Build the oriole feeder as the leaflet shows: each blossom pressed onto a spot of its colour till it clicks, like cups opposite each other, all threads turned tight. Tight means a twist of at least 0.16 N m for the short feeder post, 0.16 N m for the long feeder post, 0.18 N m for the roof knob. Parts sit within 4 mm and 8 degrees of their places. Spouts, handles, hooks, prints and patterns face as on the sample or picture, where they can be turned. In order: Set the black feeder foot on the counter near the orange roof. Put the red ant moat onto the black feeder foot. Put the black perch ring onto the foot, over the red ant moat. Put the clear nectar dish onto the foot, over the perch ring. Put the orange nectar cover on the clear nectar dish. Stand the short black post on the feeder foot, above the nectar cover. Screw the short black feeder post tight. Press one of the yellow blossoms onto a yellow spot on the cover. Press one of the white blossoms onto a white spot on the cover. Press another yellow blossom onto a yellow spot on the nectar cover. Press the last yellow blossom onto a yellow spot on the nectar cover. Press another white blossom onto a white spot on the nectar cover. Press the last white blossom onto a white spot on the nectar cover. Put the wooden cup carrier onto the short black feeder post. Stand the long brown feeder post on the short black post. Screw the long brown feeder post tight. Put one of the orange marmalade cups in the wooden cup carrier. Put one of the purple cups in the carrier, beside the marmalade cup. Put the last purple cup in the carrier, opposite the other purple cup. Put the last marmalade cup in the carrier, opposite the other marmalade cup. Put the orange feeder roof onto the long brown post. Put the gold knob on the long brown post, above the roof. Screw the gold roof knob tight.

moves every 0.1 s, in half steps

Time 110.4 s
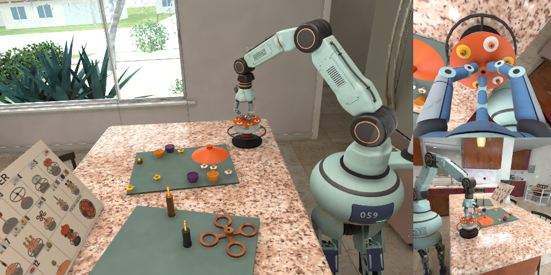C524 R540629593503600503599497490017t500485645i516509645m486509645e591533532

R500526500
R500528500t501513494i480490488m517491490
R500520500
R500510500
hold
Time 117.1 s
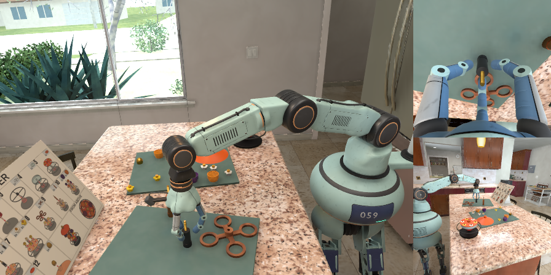C524 R475647423499600499538501593038t500473647i524514647m477514647e556573455

R500514500
hold
hold
hold
Rt500512500i490494500m510494500
Rt500504499i496498499m504498499
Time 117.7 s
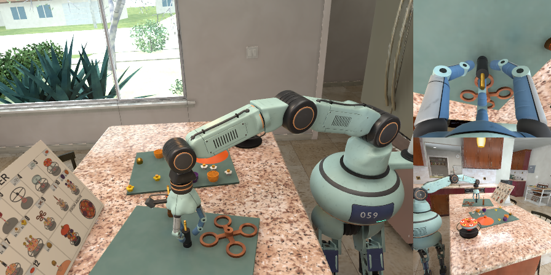C524 R475648423499600499538501593028t500478647i520511647m481511647e556573455

Rt500509496i489494495m511493495
Rt500506500i495497500m505497500
Rt500503501i498499501m502499501
Rt500501499i498499499m502499499
Rt500506495i489493493m511493493
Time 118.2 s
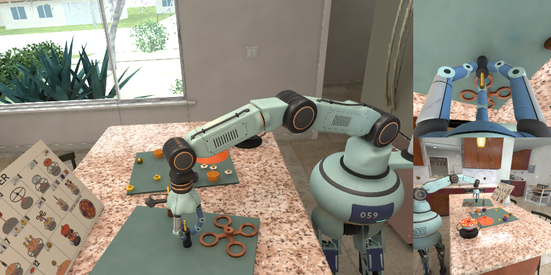C524 R475648423499600499538501593020t500481646i516509646m485509646e556573455

Rt500513492i482489488m518489488
Ri484491490m516491490
R500498500t500512494
R500496500
R500494500
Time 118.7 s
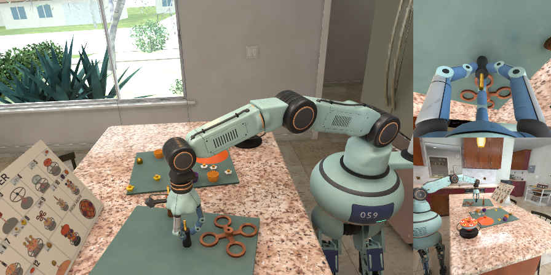C524 R475648423499600499538501593018t500482645i514508644m486508645e556573455

R501488504500498500500
R502482508500494500500
R508470523500484500500
R517454547500468500500
R527442567502454499500
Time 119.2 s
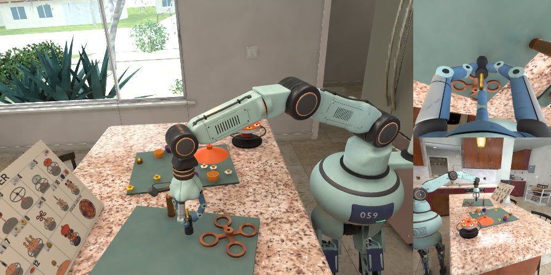C524 R478639430499600499520501598018t500482645i514508644m486508645e558564458

R531440579502448499500
R532442582502444499500
R532444584502442499500
R533446586502442499500
R533446586504442499500
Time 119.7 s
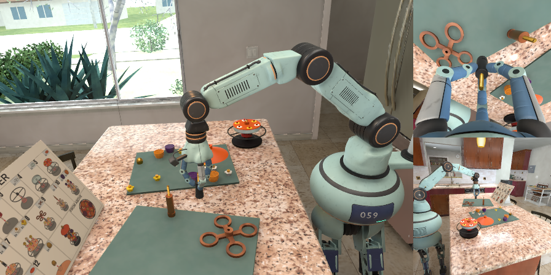C524 R487624453499600499468500595018t500482645i514508644m486508645e569543469

R533446586504440499500
R533450588502438499500
R534458592501436498500
R535468594503434497500
R536478596504434499500
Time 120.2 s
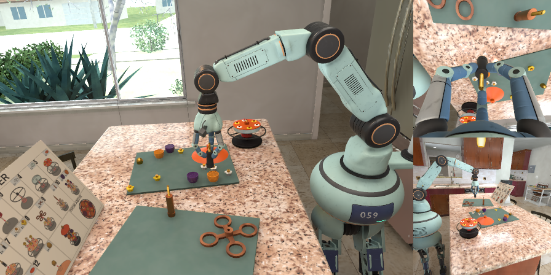C524 R496613478499600500420499560018t500482645i514508644m486508645e580530480

R536488596502434499500
R536494598501432498500
R536500598503432497500
R536504598504432499500
R539504599502430499500i486490492
